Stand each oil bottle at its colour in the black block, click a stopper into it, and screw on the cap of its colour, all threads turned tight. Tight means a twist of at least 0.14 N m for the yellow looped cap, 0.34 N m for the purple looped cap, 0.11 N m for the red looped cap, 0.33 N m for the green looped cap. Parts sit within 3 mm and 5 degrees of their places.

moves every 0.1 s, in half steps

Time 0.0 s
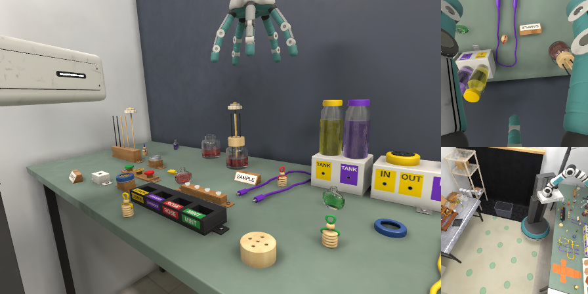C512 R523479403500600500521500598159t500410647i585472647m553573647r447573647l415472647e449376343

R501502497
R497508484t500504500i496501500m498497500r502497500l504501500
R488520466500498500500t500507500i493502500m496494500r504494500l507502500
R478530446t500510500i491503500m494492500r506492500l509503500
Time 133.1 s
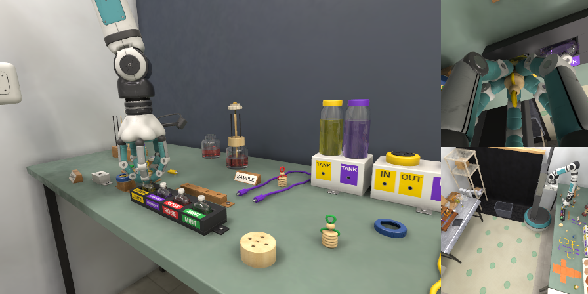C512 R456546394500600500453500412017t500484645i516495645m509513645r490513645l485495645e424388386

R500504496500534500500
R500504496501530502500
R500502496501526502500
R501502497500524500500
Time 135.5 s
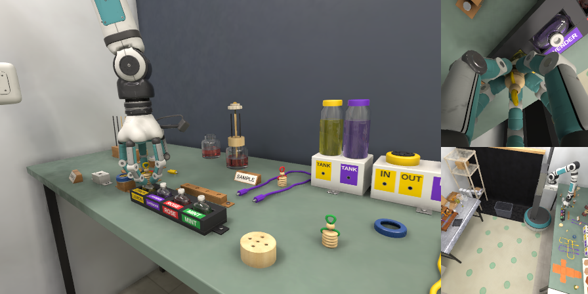C512 R456546394500600500422500437021t500481645i518493646m513513646r491515646l483496645e424388386

Rt500495499i504499499m503504499r497504499l496499499
R500502496t500492501i507499500m504507500r494507500l493497501
Rt500494502i507499501m503507501r494506501l493497502
R500500496t500498501i504500501m501504501r496503501l496498501
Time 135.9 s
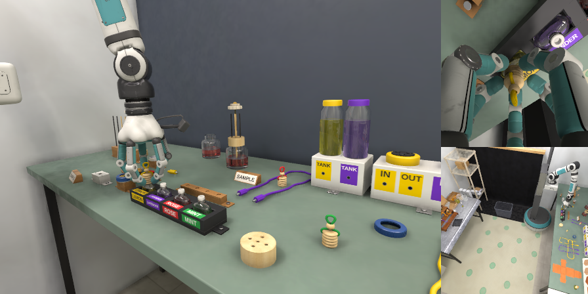C512 R456546394500600499422500437034t500475646i523492645m516519646r486520645l477494645e424388386

R501480497t500500501i501500501m499501501r499500501l499499501
R501456497
R499434498
R500424504501498502500
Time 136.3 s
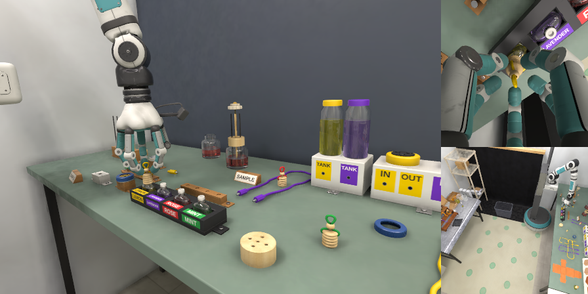C512 R456537394501600500422500437035t500474647i524492646m515520646r485521646l476493646e417382385

R499442538501486502500
R496470578500472500500
R494490606500464500500
R494498614501462502500
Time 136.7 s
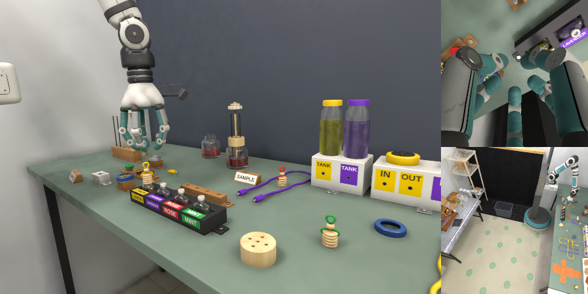C512 R455528409501600499434500424035t500475647i524492646m515520646r485521646l476493646e408378391

R492504615501462502500
R493504617503460501500
R493504617503460501500
R493506617503460501500
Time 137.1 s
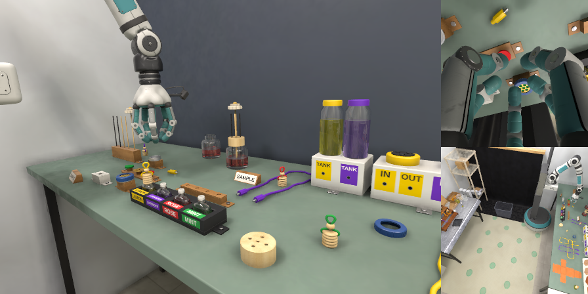C512 R454529435500600499459499409035t500474647i524492646m515520646r485521646l476493646e408381403

R493506617503460501500
R494504619502460499500
R494504619502460499500
R491504618503460501500
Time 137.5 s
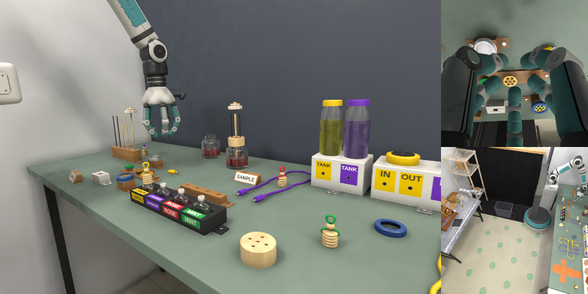C512 R452530461501600499489499401035t500474647i524492646m515520646r485521646l476493646e407386416

R492504615503460501500
R491504614503462501500
R485506610503462501500
R478506604502464499500
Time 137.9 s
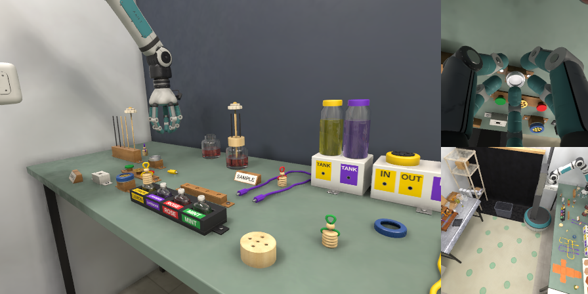C512 R450530487500600500518500402035t500474647i524492646m515520646r485521646l476493646e406394428

R470506597502466499500
R461506588501470502500
R447508573501476502500
R434510557502480499500
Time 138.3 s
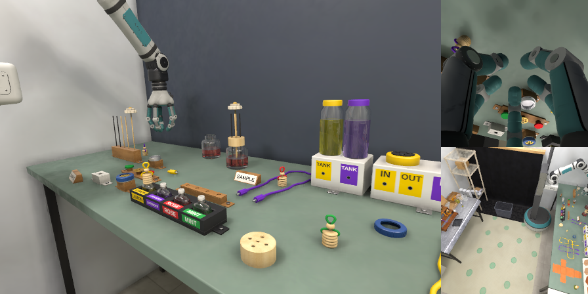C512 R441532507500600499540499408035t500474647i524492646m515520646r485521646l476493646e402402438

R425510543502484499500
R423512533503488501500
R435510525503490501500
R451508518500492500500
